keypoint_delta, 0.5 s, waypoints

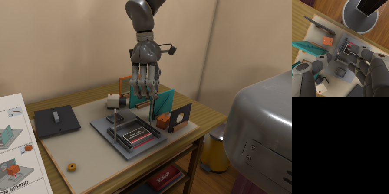R 41 313 675, 19 97 -12, -42 -4 -91, 46, tips 0 -35 175, 30 34 178, 0 34 178, -30 34 178. Base. Camera 504, 3 45 89, 100 -7 0

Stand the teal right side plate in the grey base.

R551506584509489399429488481t500498501i500501500m500501500r500501500 B500500500
